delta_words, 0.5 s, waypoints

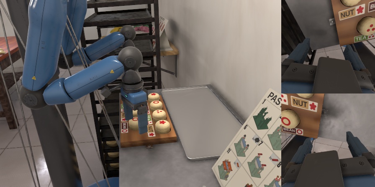R -46 421 712, 0 100 0, 47 0 -88, 94. L -74 421 1161, 0 100 0, -37 0 -93, 94. Base. Camera 544, -3 40 91, 100 7 0

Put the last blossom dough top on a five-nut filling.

done
